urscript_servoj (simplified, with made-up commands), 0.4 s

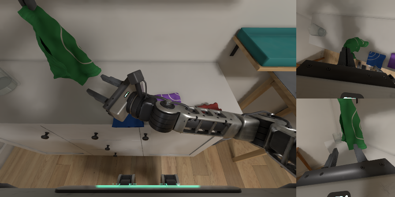R joints 40 22 -78 124 -17 -34 54, 352 144 1018, 50 87 -3, 87 -49 8, 49. L joints 133 46 -106 105 93 -105 47, 451 273 1190, 32 37 -87, 1 -92 -39, 2. Torso joints 422. Base. Head 0 54. Camera 113 0 1285, 58 0 -81, 0 -100 0
right: servoj([0.6985, 0.3925, -1.3673, 2.1605, -0.2979, -0.5932, 0.9448])
right: rq_move(142)
left: servoj([2.3191, 0.8021, -1.8530, 1.8283, 1.6204, -1.8309, 0.8289])
left: rq_move(250)
set_torso([0.422])
set_base([0.000, 0.000, 0.0000])
set_head([0.0002, 0.9483])

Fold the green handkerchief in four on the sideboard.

right: servoj([0.5021, 0.2938, -1.3187, 2.0631, -0.6271, -0.6123, 0.9393])
left: servoj([2.3776, 0.7659, -1.9037, 1.7959, 1.6735, -1.8126, 1.0136])
left: rq_move(254)
set_torso([0.424])
